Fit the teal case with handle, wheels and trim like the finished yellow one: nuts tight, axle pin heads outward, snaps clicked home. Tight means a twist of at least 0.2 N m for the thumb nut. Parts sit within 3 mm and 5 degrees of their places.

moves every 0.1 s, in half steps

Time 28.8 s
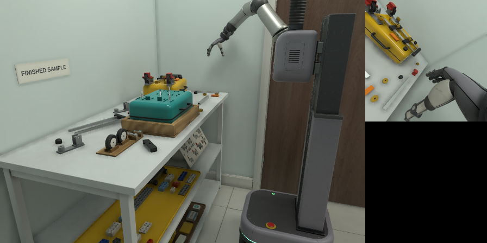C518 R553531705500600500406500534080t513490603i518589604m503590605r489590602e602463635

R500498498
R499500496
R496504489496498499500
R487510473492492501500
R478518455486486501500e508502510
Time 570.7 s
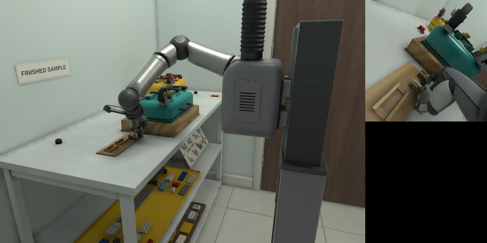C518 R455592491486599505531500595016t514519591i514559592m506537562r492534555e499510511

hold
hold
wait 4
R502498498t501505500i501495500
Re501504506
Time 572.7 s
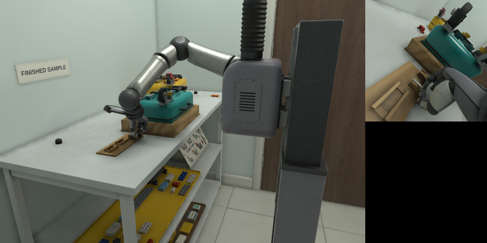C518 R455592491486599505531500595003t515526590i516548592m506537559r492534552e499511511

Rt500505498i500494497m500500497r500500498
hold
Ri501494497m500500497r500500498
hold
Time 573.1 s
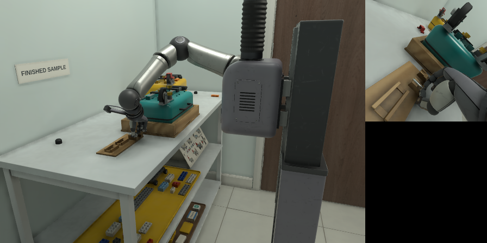C518 R455592491486599505531500595003t515526590i515548592m506537555r492534550e499511511

hold
R500492498m500501498r500501499
R500484498
R500476498
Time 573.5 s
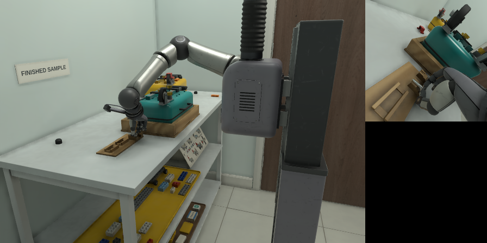C518 R455591491486599505531500595003t515526590i515547592m506538552r492535548e499511511

R502472498t501505498r500501499
R502478498
hold
hold
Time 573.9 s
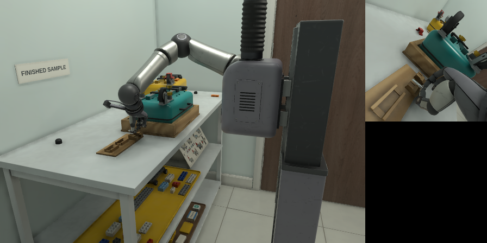C518 R456588490486599505531500595004t515526590i515547592m506538552r492536547e500508512

hold
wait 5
R500468498
R500436498e519472509
R502406498e530448503
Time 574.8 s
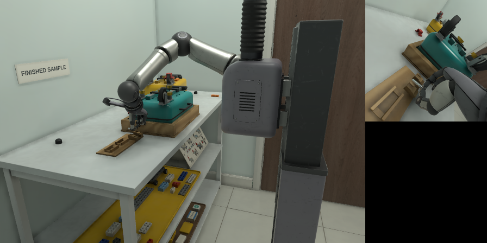C518 R455584490486599505531500595004t515526590i515547592m506538552r492536547e501506512

R504396499e536434494
R506406501500500500500e537430486
R514420502e540432483
R536418513e559422488
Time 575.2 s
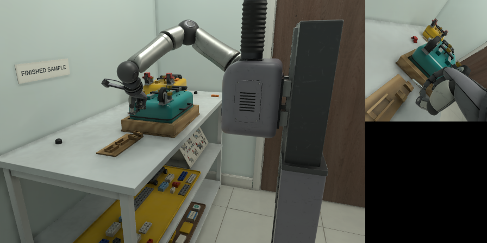C518 R456568491486599504531500595004t515526590i515547592m506538552r492536547e507496511

R559408523e582412497
R580396531500502498500e602412508
R586396532498504498500
R576414528
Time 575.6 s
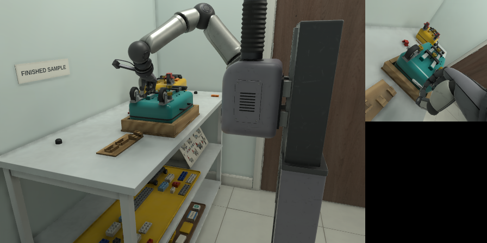C518 R465555495486599505531500595004t515526590i515547592m506538552r492536547e522482511

R561436523
R551458519
R549472519
R561488523500502498500
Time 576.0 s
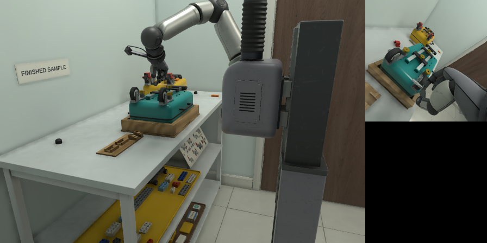C518 R477544499487599504532500595004t515526590i515547592m506538552r492536547e533477516

R572500527e560502541
R576512530e559508545
R572522527500502498500e553512544
R557536521e533512532
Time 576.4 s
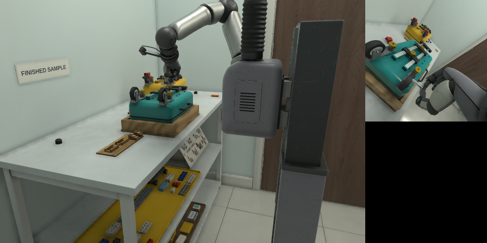C518 R489545504488599504533500594004t515526590i515547592m506538552r492536547e543478522

R538550513e512512523
R521560506e490512512
R510562502e477510506
R502544500
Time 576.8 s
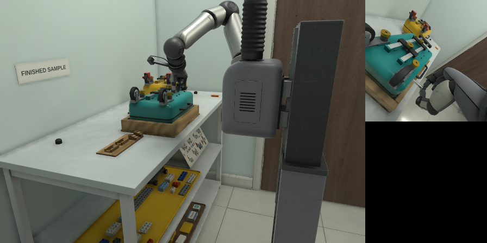C518 R494554506488599504533500594004t515526590i515547592m506538552r492536547e543480525

R500524498
hold
hold
hold
hold
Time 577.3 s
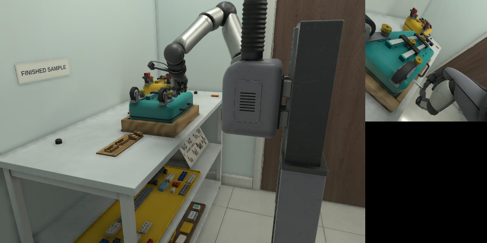C518 R494557506488599504533500594004t515526590i515547592m506538552r492536547e542480525

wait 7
R498498498
hold
hold
hold
R496500499503500509500
R492502501505500517500
R492502501505500517500
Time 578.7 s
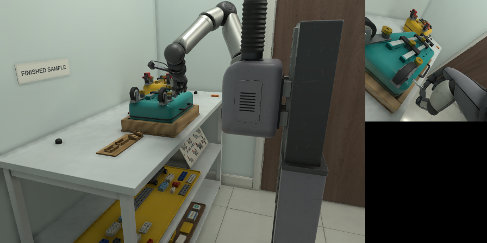C518 R493557506485599505533500594004t515526590i515547592m506538552r492536547e542480525

R492502501
R494500501
hold
hold
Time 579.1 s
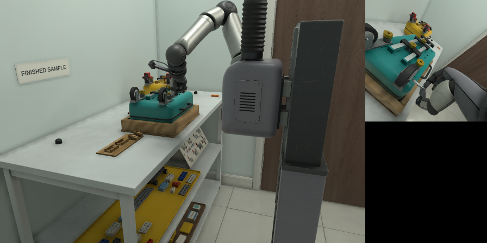C518 R492558507480598506533501594004t515526590i515547592m506538552r492536547e542480525

hold
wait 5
R498500498502500500500
hold
R496500499
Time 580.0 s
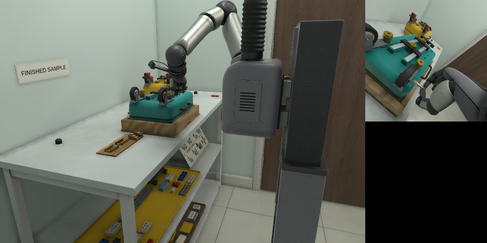C518 R492558507480598507533500594004t515526590i515547592m506538552r492536547e542480524

hold
R496498499
R496498499
hold
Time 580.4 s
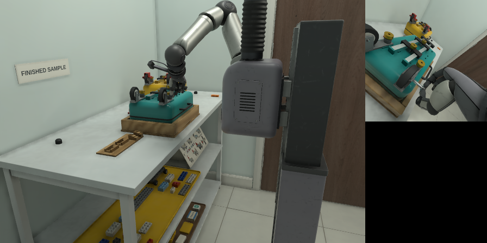C518 R491558507480598507533500594004t515526590i515547592m506538552r492536547e541480524

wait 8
R498500500
R496500501
R494500501
R494498501
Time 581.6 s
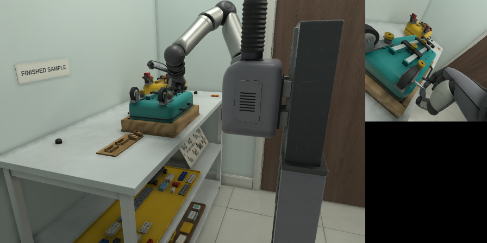C518 R491558507480598507533500594004t515526590i515547592m506538552r492536547e541480524

R494498499
R494498499
hold
R496500499
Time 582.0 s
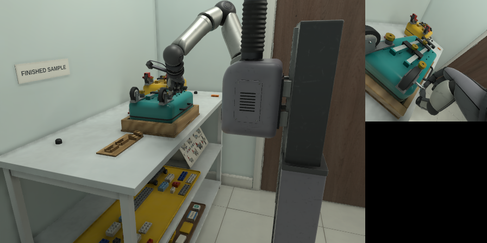C518 R490558508480598507533500594004t515526590i515547592m506538552r492536547e541480524

hold
hold
hold
R500498498
hold
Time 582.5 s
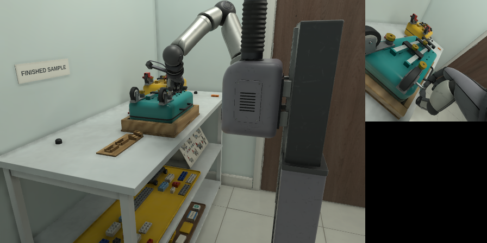C518 R490558508480598507533500594004t515526590i515547592m506538552r492536547e541480524

hold
hold
R496498499
R492498501
R487500502
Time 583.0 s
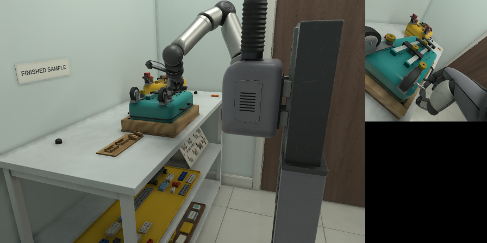C518 R489558508480598507533500594004t515526590i515547592m506538552r492536547e540480524

R487500502
R487500502e491506504
R489498502
R491498503500502500500
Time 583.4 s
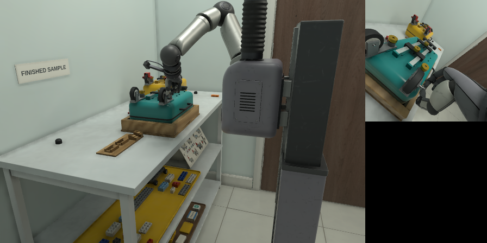C518 R487558509480598507533500594004t515526590i515547592m506538552r492536547e539480524

R492498501
hold
hold
hold
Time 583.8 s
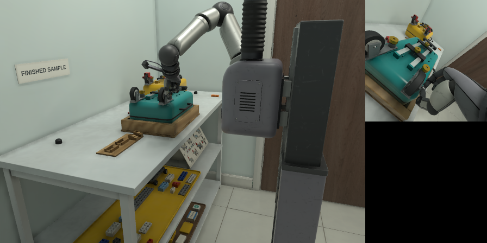C518 R486558509480598507534500594004t515526590i515547592m506538552r492536547e538481524

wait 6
Rt500502499i501497498
Rt499500500i500499500
Rt500498500i500502500
Rt500497500i499503500
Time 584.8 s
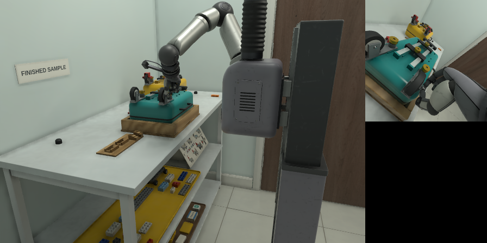C518 R486558509480598507534500594006t515525591i515549592m506538552r492536547e538481524

Rt500496500i499504500
Rt500493501i499510500m500499502r500499502
R500500500t499496500m500499505r500499504
Rt499499500r500498505
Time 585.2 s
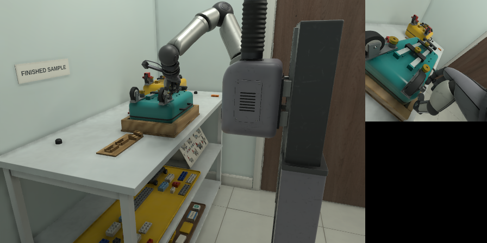C518 R486558509480598507534500594016t514519591i514558592m506537556r492535550e538481524

Rm500500505r500499505
Rm499500505r500499504
R505498495m499500504r500500503
R516498491m500500503
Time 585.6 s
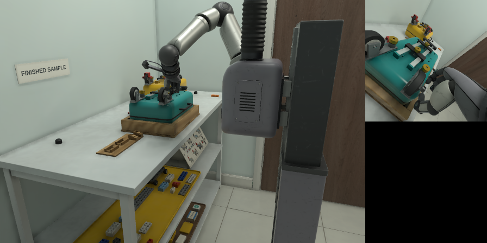C518 R487558509480598507534500594015t514520591i514559592m505537561r492534555e539481524

R519500483
R512502476
R501504470
R491506470
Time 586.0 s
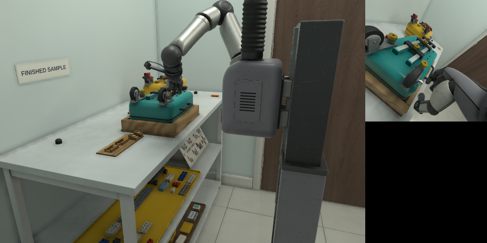C518 R488558505480598507534500594015t514520591i514559592m505537562r492534555e538480523

R488504477
R486502487
R486500498
R486500501e489506504
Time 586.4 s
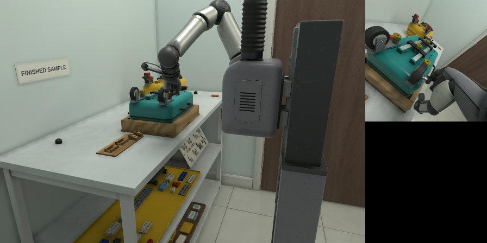C518 R486559503480598507534500594015t514520591i514559592m505537562r492534555e535479520

R487500504e493506505
Re495506503
Ri500499499
hold
hold
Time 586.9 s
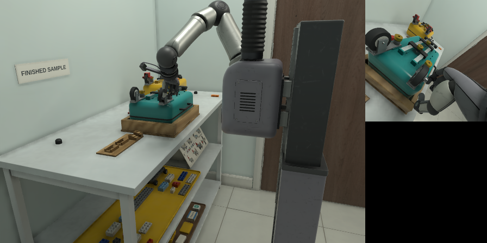C518 R485559504480598507534500594015t514520591i514559591m505537562r492534555e534480521

R498498498
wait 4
R498482498
R498462498
R500438498i500499500
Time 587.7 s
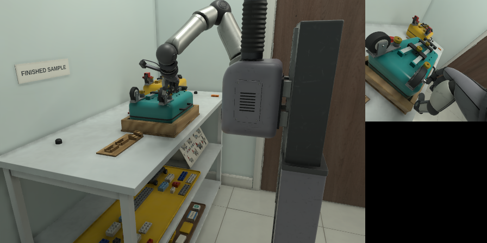C518 R485555504480598507534500594015t514520591i514559591m505537562r492534555e536479521

R500422498e536488502
R500426498
R500440498
R500462498i500501500
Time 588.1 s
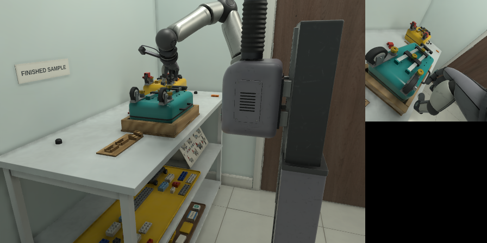C518 R485544504480598507534500594015t514520591i514558591m505537562r492534555e541477521

hold
hold
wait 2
Rt500500501i500501502m500500501
Rt501495507i500507509m499501510
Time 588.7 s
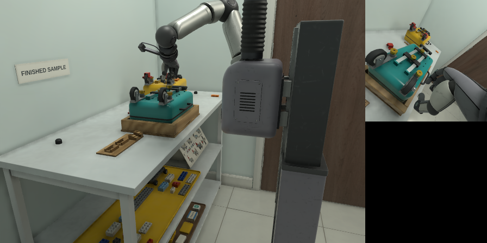C518 R485543504480598507534500594016t514520592i514560593m505536563r492534555e542477521

Rt500484513i501518513m499509527
Rt501476511i504522510m499533538
Rt500476505i505520503m501550530
Rt499485500i503509500m501537515
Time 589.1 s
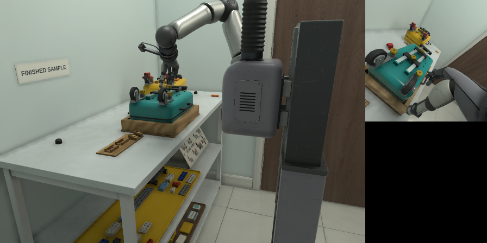C518 R485543504480598507534500594074t514494604i518586605m505575605r492534555e542477520

Rt498493499i503505499m501524502
hold
hold
R486498520498490498500t500511501i500489501m500491500
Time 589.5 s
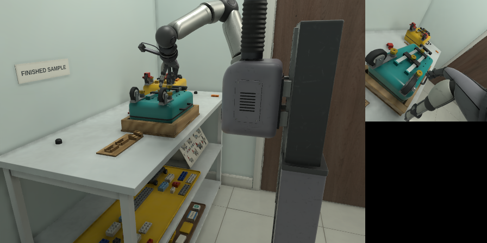C518 R485543504480598507534500594080t513490603i520588604m505589605r492534555e542477520

R469498545499480494500i500484501m500488500
R445504581497464491500t500514501i500486501m500488500e507536552
R427510609498454487500t500511500i500489500m500488500e505548562
R416518627499446486500t500510500i500495500m500490500e502556565
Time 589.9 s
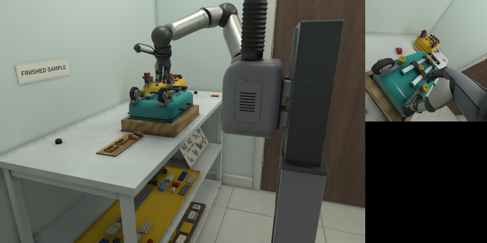C518 R476543517485599502514500599052t513507605i520570605m505572605r492534555e543482527

R413524635501442486500t500504500i500496500m500495500
R412528639501440486500i500499500
R412530639502440486500t500506500i500496500m500498500r500500499
R413540635504442487500t500501500i500499500m500499500r499500500
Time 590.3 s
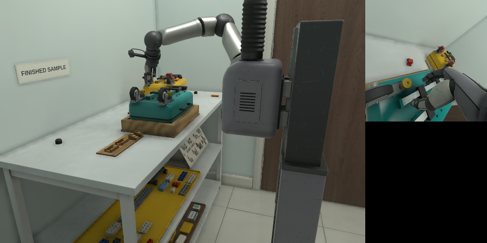C518 R461548540494600498481501598043t513512605i520566605m505568605r492534555e542490536

R414554629506444487500t500505499i500497499m500496499r500500499e464556530
R418570625506446489500t500499500i500501500m500499500r500500501e455562526
R421582620508448489500i500502500e447566521
R424588616508448489500m500501500e441572514
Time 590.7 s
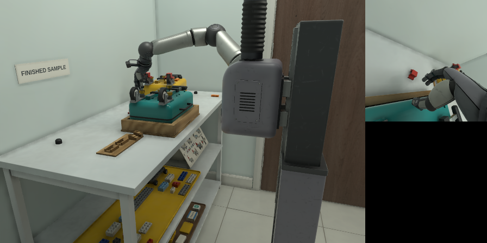C518 R448560561502600500452501588042t513512605i520567605m505567605r492534556e535500540

R425590612510450492500
R431584603509452494500
R439574593509458496500
R450558572507466495500
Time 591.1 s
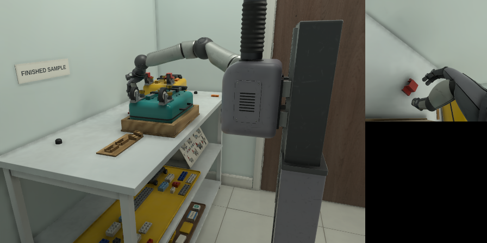C518 R437574578507600505431501572043t513512605i520568605m505567605r492534556e524513540

R462544554507474497500
R476526530
R489512514
hold
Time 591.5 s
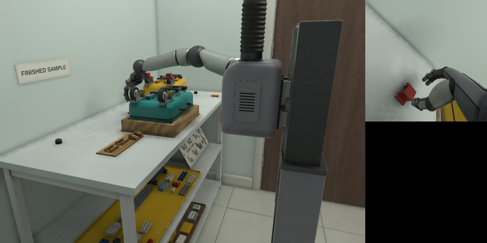C518 R433578584508599508425500566043t513512605i520568605m505567605r492534556e517521539

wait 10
R502496498
hold
hold
hold
R503522496
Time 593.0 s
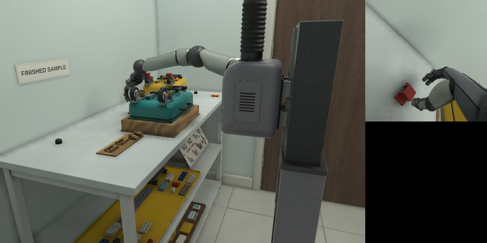C518 R433578584507599508425500566043t513512605i520568605m505567605r492534556e517521539

R503548496t500505500i500496500m500496500
R505566497i500495500m500495500
R503562496t500505500i500495500
R503542496t500505499i500495500m500495500
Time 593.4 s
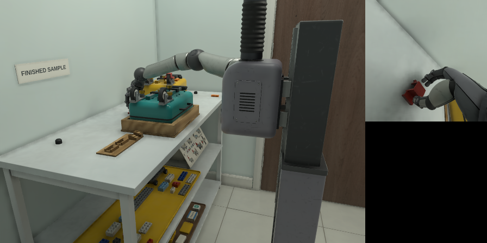C518 R434588584507599508425500566033t513516605i520562605m505563605r492534556e516524539

R500520498t500505499i500495500m500496500
R500506498t500504500i500495500m500495500
Rt500503500i500495500m500496500
Rt500503500i500495500m500496500
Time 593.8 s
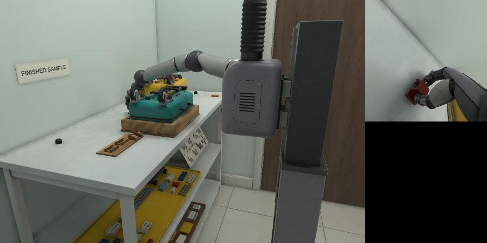C518 R434590584507599508425500566024t513520604i520557605m505557605r492534556e516526538

Rt500499500i500499500m500495500
Rt500503500i500499500m500499500
Rt501511498i499496499m500497499r500500498
Rt501519495i499492498m500495497
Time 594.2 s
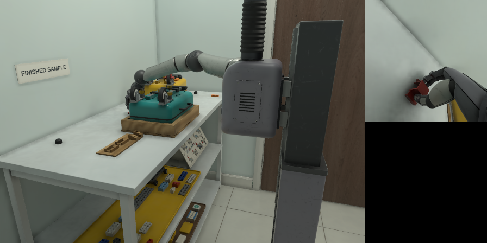C518 R434590583507599508425500566022t513521605i520556606m505556605r492534555e516526538

Rt501519494i499491497m500492496r500500497
Ri499489497m499490497
Rr500500498
Rt502518495r500500498
Rr500500498
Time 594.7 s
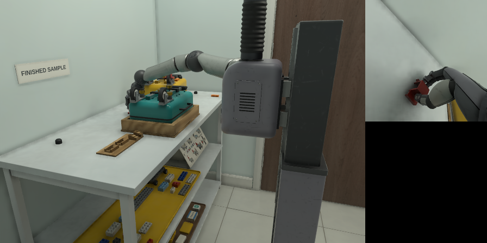C518 R434590584507599508425500566021t513522604i520555605m505555605r492534551e516526538

hold
Rt502519494m500492496r500500498
hold
hold
R501482496m500492497r500501498
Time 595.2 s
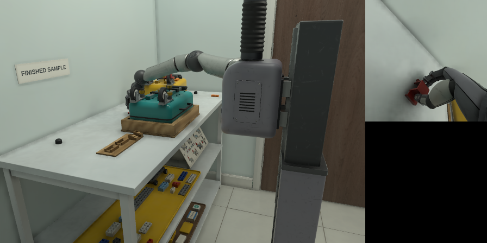C518 R434590584507599508425500566021t513522604i520555605m505555605r492534549e516526538

R501466494
R504454489500498500500
R508450479500496500500e520470512
R510446465500494500500r500501499e532462514
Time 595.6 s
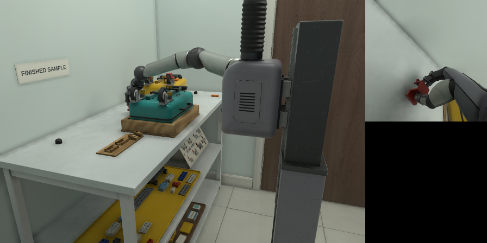C518 R434584582507599508424500565021t513522604i520555605m505555605r492535548e518522539

R513440452500492500500
R517426428500488500500
R523408409500484500500
R530396392500482500500
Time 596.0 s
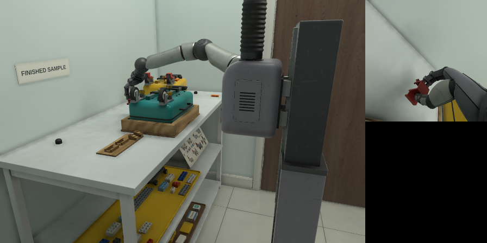C518 R436573572506599509420500560021t513522604i520555605m505555605r491536547e525512541

R531390386500482500500e560436503
R531388384500480500500
R529388383500480500500
R530392388500480500500
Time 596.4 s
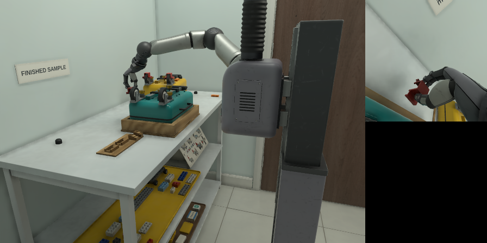C518 R441555554505599510414499551021t513522604i520555605m505555605r491536547e534502541

R527400395500482500500
R524422415500486498500
R519442430500488498500e514478490
R518462434500488498500e511486494
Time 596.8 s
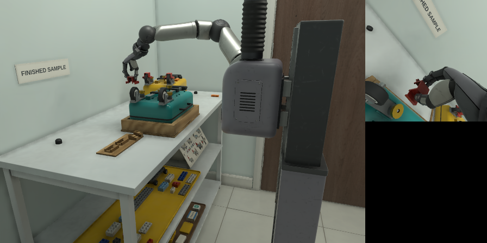C518 R445541538504599511410499543021t513522604i520555605m505555605r491536547e539495539

R517474428500488500500
R520488422500488500500
R520500422500488500500
R515514438500490500500
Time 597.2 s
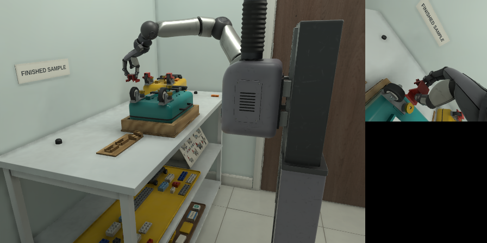C518 R448538527503599511407499537021t513522604i520555605m505555605r491536547e540493537

R510522457498492500500
R504518476
hold
R501504496
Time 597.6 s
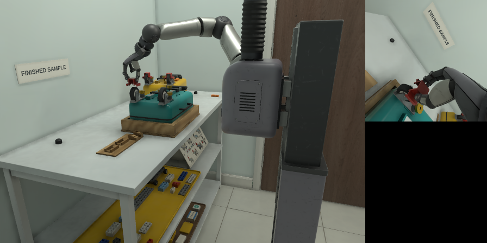C518 R449541521503599510406499534021t513522604i520555605m505555605r491536547e540493537

hold
hold
hold
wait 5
R502502498500502500500
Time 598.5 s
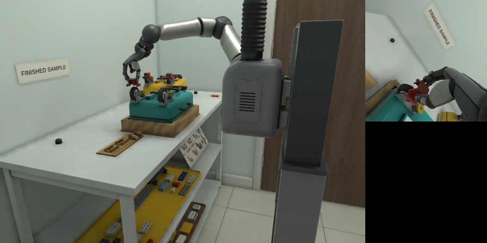C518 R449542521503599510406500534021t513522604i520555605m505555605r491536547e540493537

R504506499
R504508499500502502500
R502508498
R500506498
